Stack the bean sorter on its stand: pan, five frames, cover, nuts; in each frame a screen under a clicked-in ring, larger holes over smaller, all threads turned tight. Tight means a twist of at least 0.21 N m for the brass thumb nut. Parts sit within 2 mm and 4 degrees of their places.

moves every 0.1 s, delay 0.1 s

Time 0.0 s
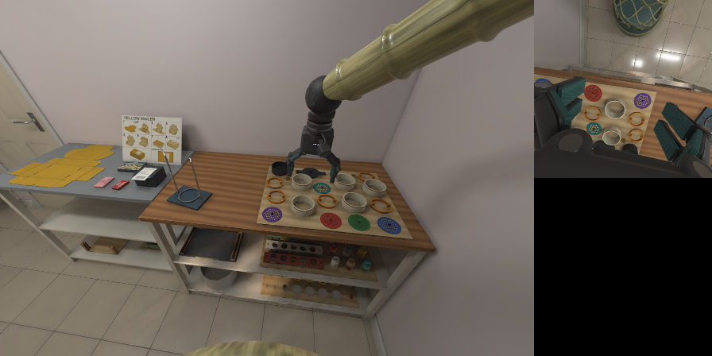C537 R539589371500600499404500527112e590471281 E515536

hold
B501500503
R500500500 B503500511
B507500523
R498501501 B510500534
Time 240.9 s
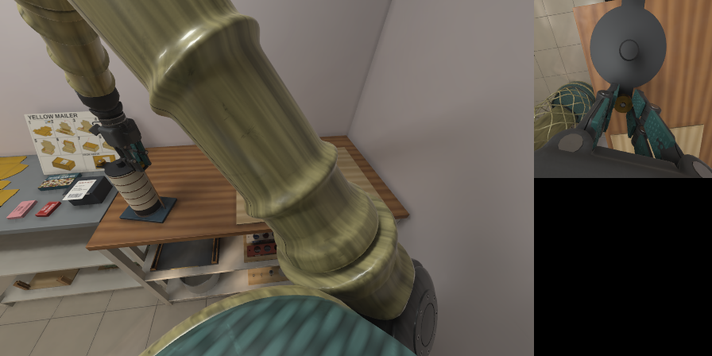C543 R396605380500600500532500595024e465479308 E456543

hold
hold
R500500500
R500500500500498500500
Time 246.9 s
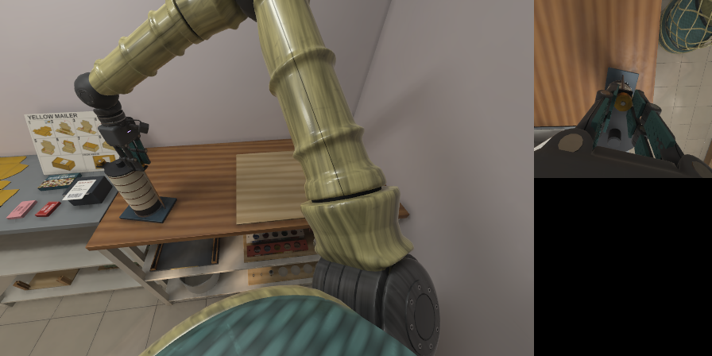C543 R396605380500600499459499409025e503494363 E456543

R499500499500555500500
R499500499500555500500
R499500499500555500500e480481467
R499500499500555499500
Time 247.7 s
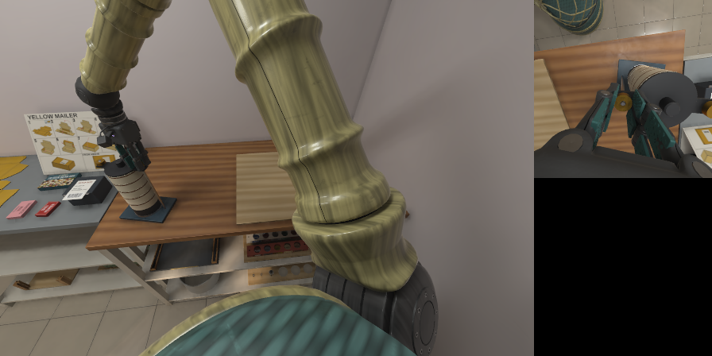C543 R396605380499600499413500550025e485479335 E456543

R500499499500555499500
R500499499500555499500e474496463
R500499499500555499500
R500499499500545499500
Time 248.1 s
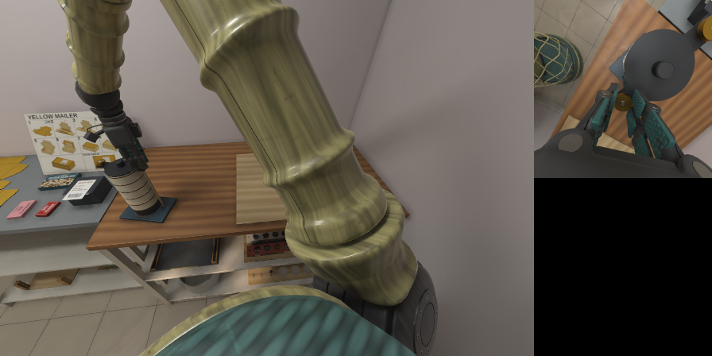C543 R396605380499600499480501598025e474477320 E456543

R500499499501524499500
hold
hold
R500499499500500500512
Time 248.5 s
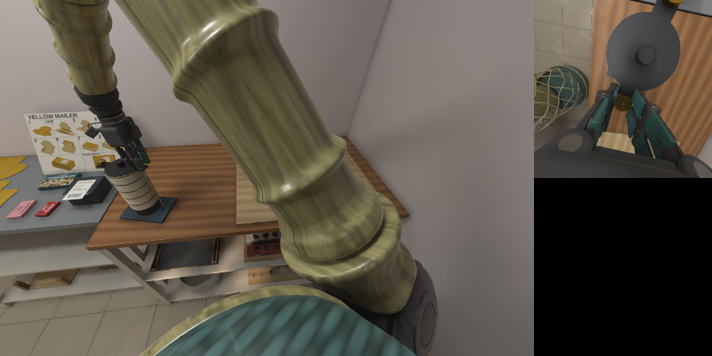C543 R396605380500600500501500600025e470478315 E456543

hold
hold
R500500500500499500500
R500501500500498500500
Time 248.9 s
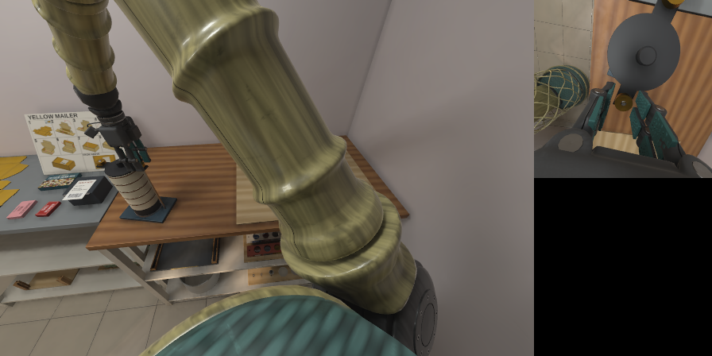C543 R396604380500600500501500600037e470478315 E456543

R501501500500481500500e511499515
R501501500500459500500
R501501501500448500500e526501536
R500501501500446500500
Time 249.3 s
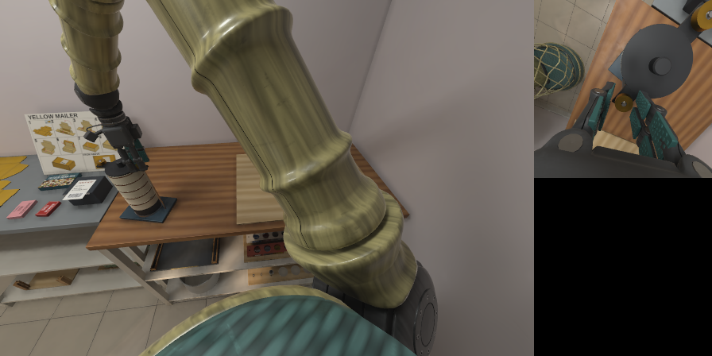C543 R396605380500600500452500587037e478478325 E456543

R499500500500445500500
R499500499500445500500e526508537
R500500500500445500500
R500500501500445500500e524512537
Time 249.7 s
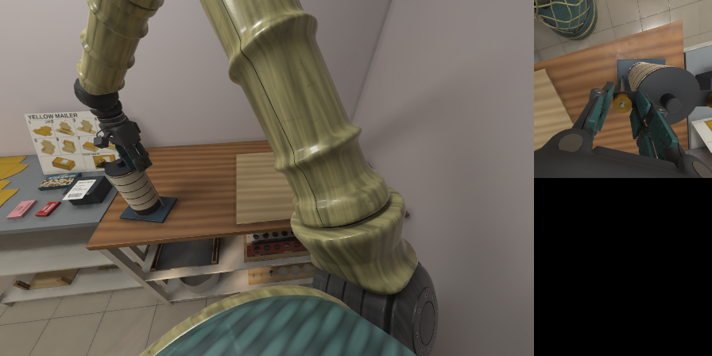C543 R396605380500600500403500522037e489481340 E456543

R499500500500446500500
R499500499500446500500e522517534
R499500499500445500500
R501500500500445500500
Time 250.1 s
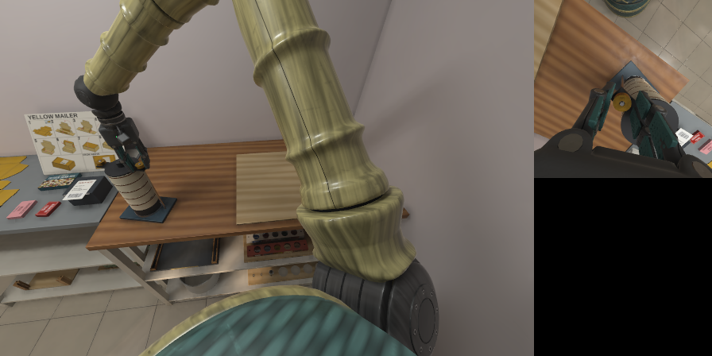C543 R396605380500600500418500443037e498488355 E456543

R500500500500446500500e518521530
R499500499500445500500
R500500500500445500500
R500500500500446500500e513522524
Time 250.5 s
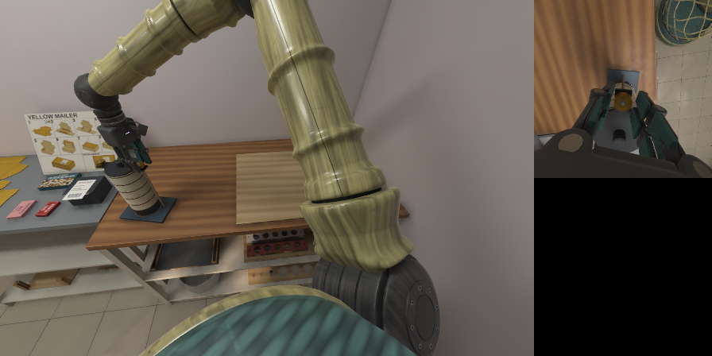C543 R396605380500600500488500401037e505497367 E456543

R500500499501446500500
R500500499501445500500e511523521
R500499499500445500500
R500500500500446499500
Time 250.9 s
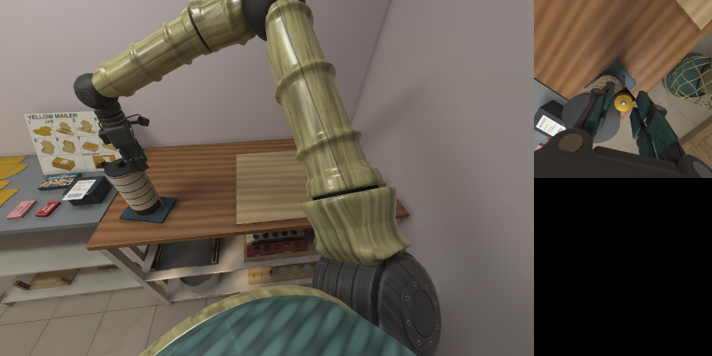C543 R396605380500600500566500424037e510507376 E456543

R500500500500446499500e507521516
R500500499500445500500
R501500499500446500500e507520514
R501500499501447500500
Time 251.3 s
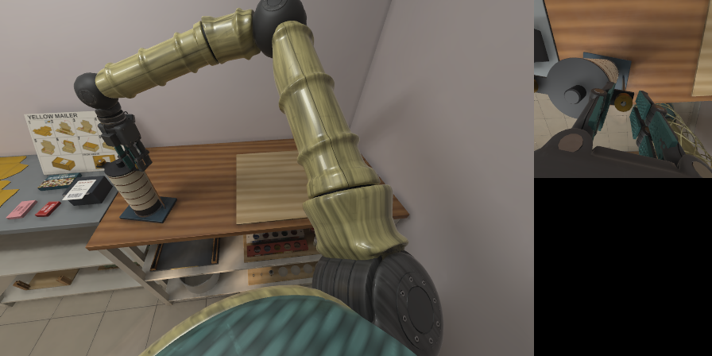C543 R396605380500600500600500497037e512516382 E456543

R500500499500448500500e504518511
R500500499500448500500
R500500500500448500500e503517509
R500500500500448500500
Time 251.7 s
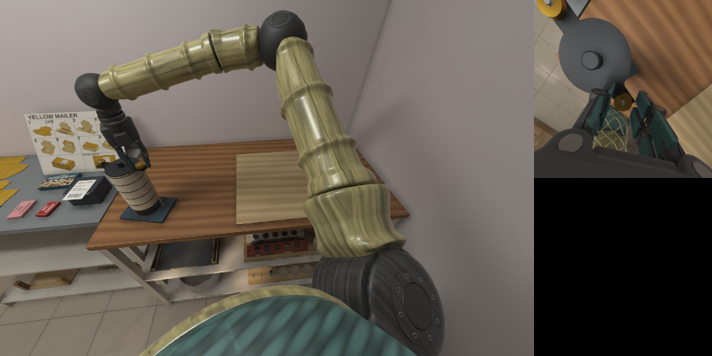C543 R396605380500600500572500570037e514523387 E456543

R500500500501460500500e501513506
R500500499501481500500
R500500499500495500500
hold
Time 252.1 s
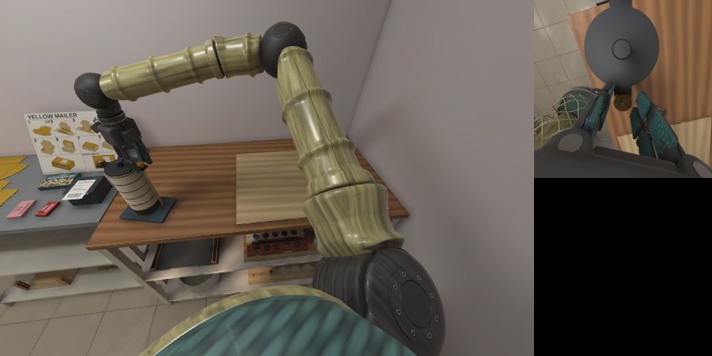C543 R396605380500600500541500591037e515526388 E456543

hold
R499500500500500500485
hold
R500500499
hold
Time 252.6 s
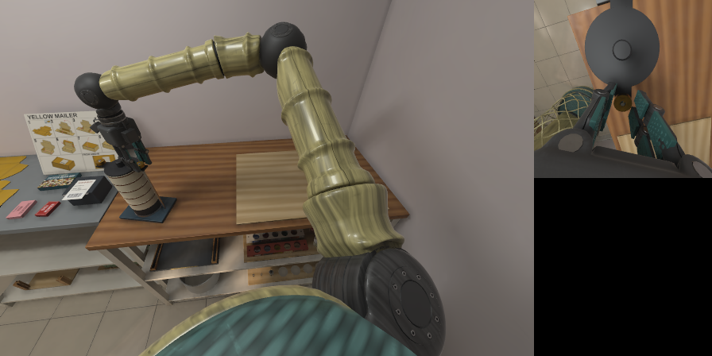C543 R396605380500600500541500591025e515526388 E456543

R500500499500512500500
R500499499500533500496
R500499499500548500500e498486493
R500499499500552500500
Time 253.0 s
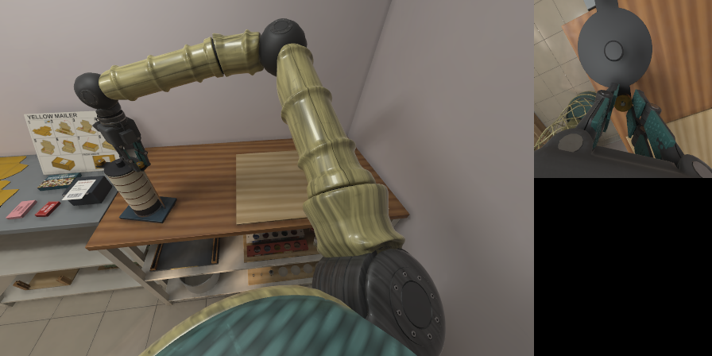C543 R396605380500600500569500573025e514522386 E456543

R500499499499552500500e496484491
R500499500499552500500
R500499500500553500500e496483489
R499499500500554500500
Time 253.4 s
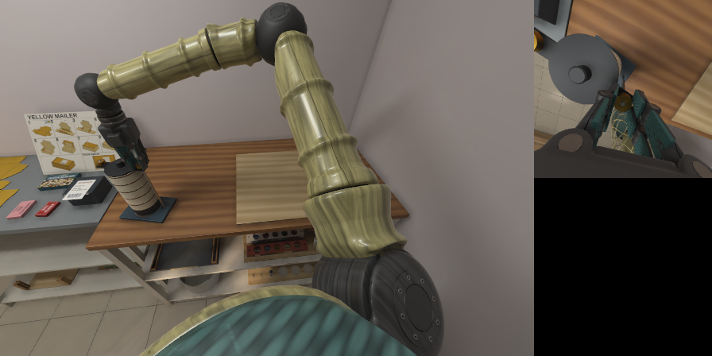C543 R396605380500600499600500501025e512515382 E456543

R499499500500554500500e494480487
R499499500500555500500
R499499500500555500500e492479484
R499499500500555500500
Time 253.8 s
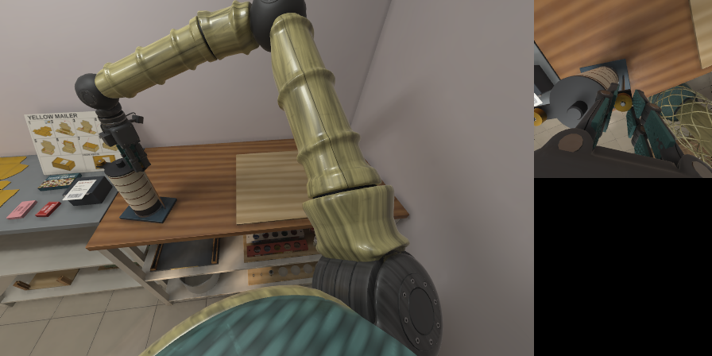C543 R396605380500600500568500427025e509507376 E456543

R499499500500555500500e490479480
R499499500500555500500
R499500500500555500500e487478478
R499500500500555499500
